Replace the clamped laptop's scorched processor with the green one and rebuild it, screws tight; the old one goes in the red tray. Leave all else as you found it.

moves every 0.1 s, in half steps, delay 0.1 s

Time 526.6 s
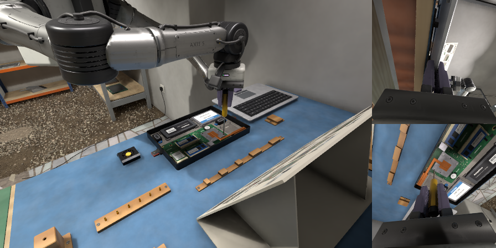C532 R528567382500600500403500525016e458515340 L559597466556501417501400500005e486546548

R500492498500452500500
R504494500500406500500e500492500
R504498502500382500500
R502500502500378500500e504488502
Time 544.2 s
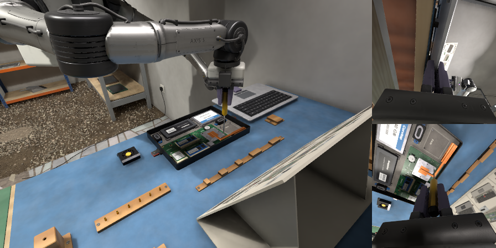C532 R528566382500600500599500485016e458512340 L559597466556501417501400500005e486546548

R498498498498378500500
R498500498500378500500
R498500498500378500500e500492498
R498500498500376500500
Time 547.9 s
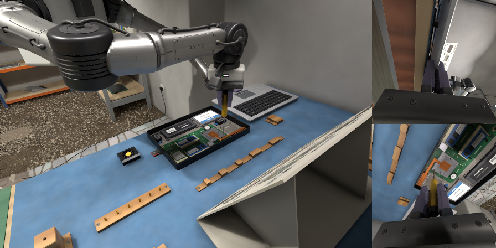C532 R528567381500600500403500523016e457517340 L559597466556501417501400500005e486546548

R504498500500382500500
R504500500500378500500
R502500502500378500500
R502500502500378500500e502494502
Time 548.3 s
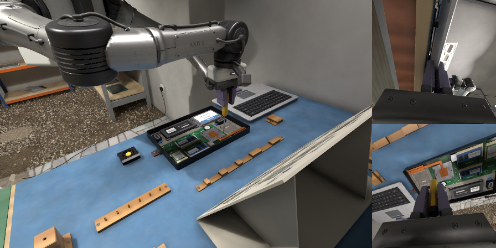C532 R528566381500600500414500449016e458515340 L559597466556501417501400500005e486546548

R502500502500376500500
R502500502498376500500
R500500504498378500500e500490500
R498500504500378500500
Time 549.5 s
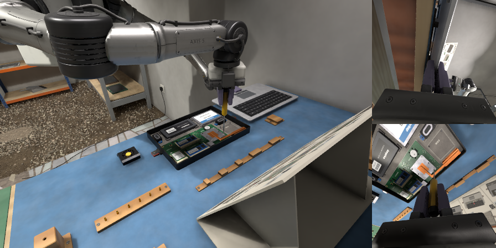C532 R528566382500600500600500508016e458512340 L559597466556501417501400500005e486546548

R498500500500378500500e502494500
R498500498500378500500
R500498498500376500500
R500500496500384500500
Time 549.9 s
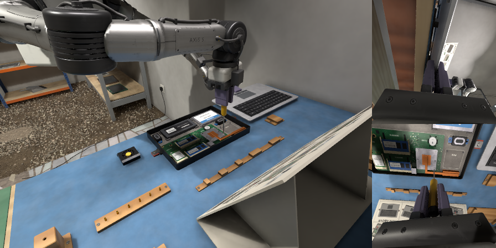C532 R527566382500600500557500582016e458510340 L559597466556501417501400500005e486546548

R500510498500426500500
R500518500500480500500
R500514502500546500500e500504502
R500512502500596500500e498502500
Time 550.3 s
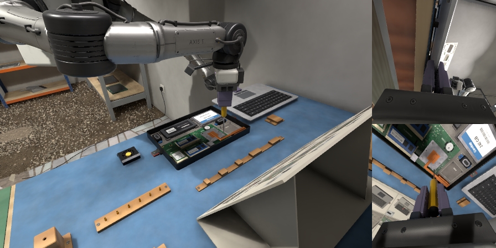C532 R527567382500600500510500599016e458511340 L559597466556501417501400500005e486546548

R500512502500620500500e498506500
R500512502500624498500e502508502
R500512500500626498500e502510502
R500512500500626500500e498510500
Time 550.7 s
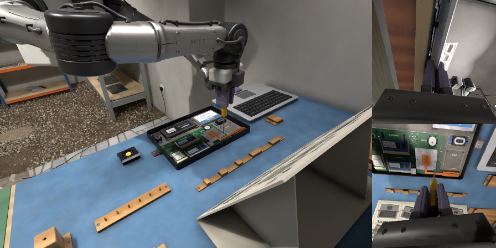C532 R528567382500600500580500559016e458511340 L560597466556501417501400500005e486546548

R502512500500626500500e502512504
R500512500500626500500e500512502
R500512500498626500500e502510504
R500512498500626500500e498510500
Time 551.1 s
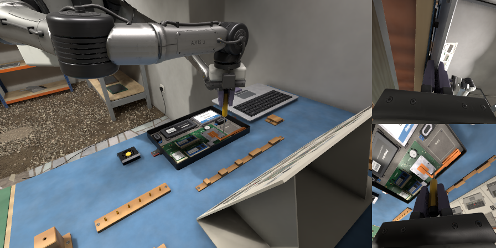C532 R528567382500600500597500475016e458512341 L560597466556501417501400499005e486546548

R500512498500628500500e498512500
R498512498500628498500e500512500
R498512500498626500500e500512502
R498512498500626500500e498512500
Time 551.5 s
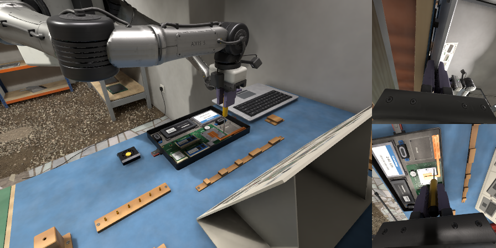C532 R528567382500600500541500409016e458514341 L560597466556501417501400500005e486546548

R498512498500626500500e498512500
R498512498500618500500e498512500
R498512500500578500500
R498512500
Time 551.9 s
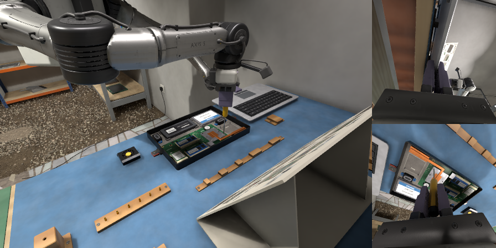C532 R528567382500600500466500406016e458515341 L560597466556501417501400500005e486546548

hold
R498512500500504500500
hold
hold
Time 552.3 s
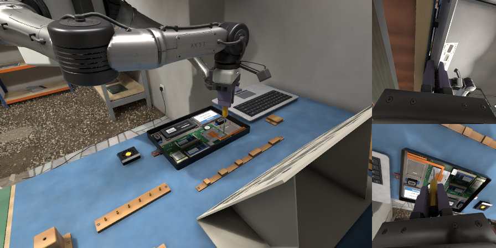C532 R528567382500600500454500411016e458515341 L560597466556501417501400500005e486546548

R498498500
R498486500500494500500
R492482502500454500500
R488488505500412500500
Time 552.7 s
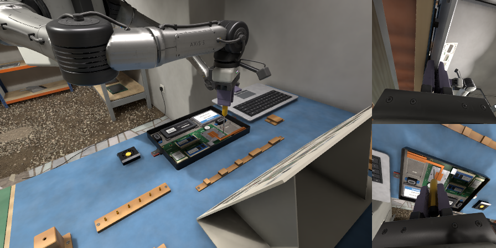C532 R528565382500600500459500409016e458515340 L559597466556501417501400500005e486546548

R482496507500392500500e495488490
R480500507500386500500e495488490
R480500505500386500500e491494488
R482500505500386500500e493494490
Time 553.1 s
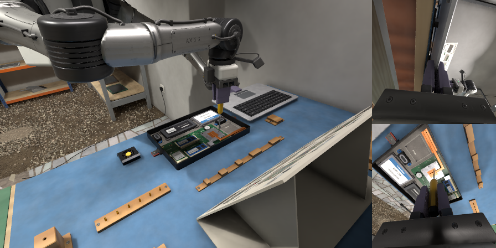C532 R524564383500600500545500411016e456512338 L559597466556501417501400499005e486546548

R482500505500384500500e493494490
R480500505500384500500e491494488
R478500505500386500500e491494488
R480500505500386500500e493494490
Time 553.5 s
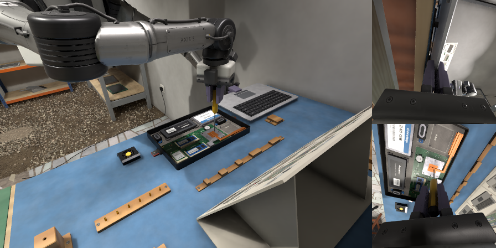C532 R520565384500600500593500464016e455511336 L559597466556501417501400500005e486546548

R480500503500386500500e493494490
R480500503500386500500
R480500503500384500500
R480502503500384500500
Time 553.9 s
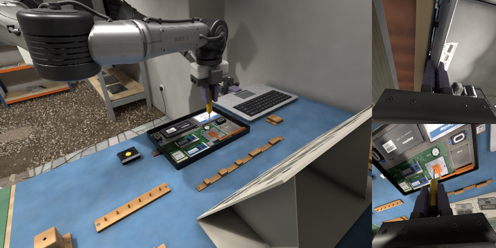C532 R516565385500600500590500545016e453510334 L559597466556501417501400500005e486547548

R480500501500386500500e491494490
R480500501500386500500e491492490
R482500501500384500500e491492490
R484502501500392500500e494496492
